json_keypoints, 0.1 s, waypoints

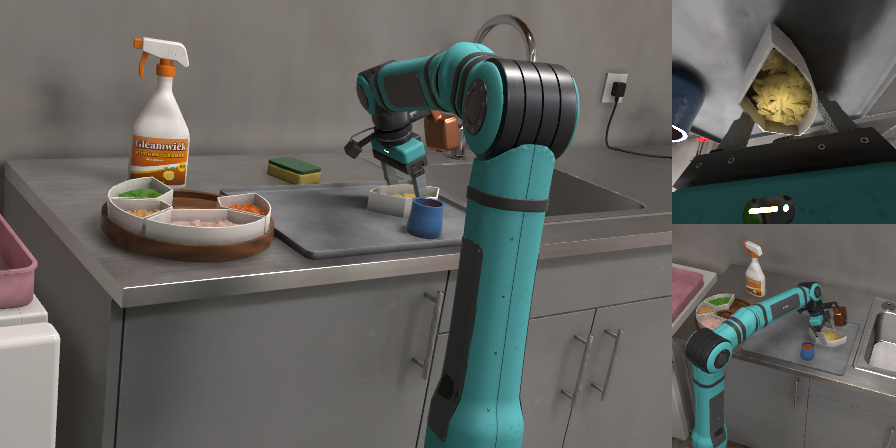R 687 -133 36, 11 -41 -91, 97 25 0, 84. Camera -862 567 511, 89 -33 -31, -30 -95 14
{"arm": {"points": [673.3, -84.0, 144.4, 636.4, -145.8, 35.3, 736.7, -119.5, 35.8]}}

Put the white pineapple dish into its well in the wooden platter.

{"arm": {"points": [676.8, -74.6, 174.2, 644.3, -135.7, 65.6, 734.8, -112.0, 65.5]}}
